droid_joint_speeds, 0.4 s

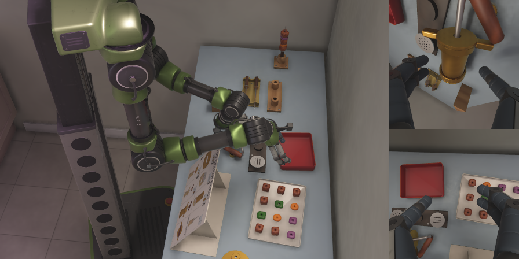R joints 2 -5 105 -142 70 -97, 552 -180 944, 49 -8 -87, -17 -99 0, 74, tips 0 -46 145, 12 45 147, -12 45 146. L joints -38 7 78 -1 -111 47, 430 38 841, 36 34 -87, -93 3 -37, 83, tips 0 51 145, 12 -49 146, -12 -50 147. Torso joints 750. Base. Camera 89 -1247 2409, 9 64 -76, 98 -18 -3

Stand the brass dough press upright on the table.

[0.00, 0.00, 0.00, 0.00, 0.00, 0.00, 0.41, 0.000, 0.000, 0.000, 0.000, 0.000, 0.000, 0.000, 0.000, 0.000, 0.01, 0.19, -0.54, -0.13, 0.23, 0.12, 0.44, 0.000, -0.009, 0.000, 0.000, 0.008, 0.000, 0.000, 0.008, 0.000, 0.000, 0.000, 0.000, 0.000]
